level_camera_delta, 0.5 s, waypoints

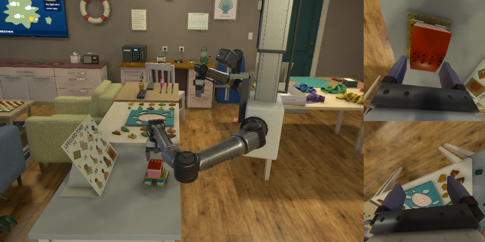R 138 540 1958, 0 100 0, -25 0 -97, 94. L -111 708 1316, 0 100 0, -99 0 10, 74. Base. Camera 832, 1 36 93, 100 -2 0

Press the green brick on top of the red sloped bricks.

R500500500 L498474584499500500474 B500500500
